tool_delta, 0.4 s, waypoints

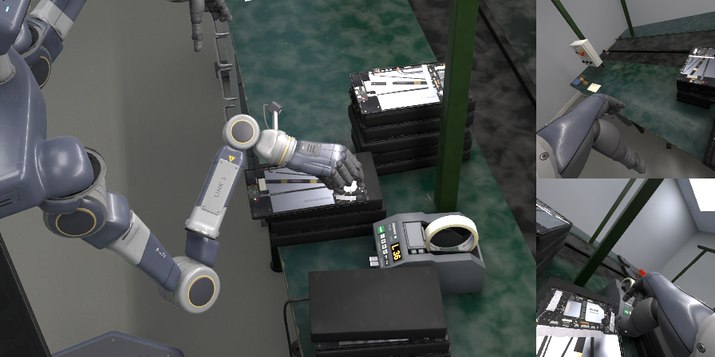R 68 1231 1230, 48 87 -10, 85 -49 -18, 16, tips 15 25 124, 15 69 125, 6 43 74, -10 40 66, -22 39 59. L -190 1051 1513, 18 97 -14, -45 -4 -89, 96, tips 15 12 123, 21 -106 124, 4 -106 125, -13 -107 122, -28 -104 102. Camera 1386, -5 70 71, 100 7 0

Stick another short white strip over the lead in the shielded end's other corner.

R500493515500500500501t500500500i500500500m500500500r500500500l500500500 L500500500
